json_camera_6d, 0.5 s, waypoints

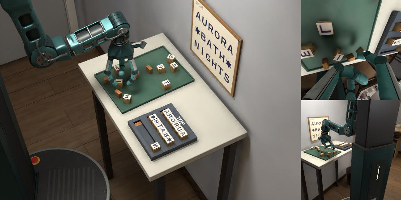R -102 -70 1807, 2 91 42, -1 42 -91, 40, tips 0 29 107, 24 14 152, -23 14 153. Base. Camera 1357, -2 -67 -74
{"arm": {"position": [-0.102, -0.070, 1.807], "rotation": [1.000, -0.018, -0.014, -0.005, 0.416, -0.909], "gripper": 0.040, "thumb": [0.000, 0.029, 0.107], "index": [0.024, 0.014, 0.152], "middle": [-0.023, 0.014, 0.153]}, "base": [0.000, 0.000, 0.000]}

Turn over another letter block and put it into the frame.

{"arm": {"position": [-0.116, -0.091, 1.837], "rotation": [0.997, 0.034, -0.065, -0.073, 0.423, -0.903], "gripper": 0.039, "thumb": [0.000, 0.029, 0.106], "index": [0.024, 0.014, 0.152], "middle": [-0.023, 0.013, 0.153]}, "base": [0.000, 0.000, 0.000]}
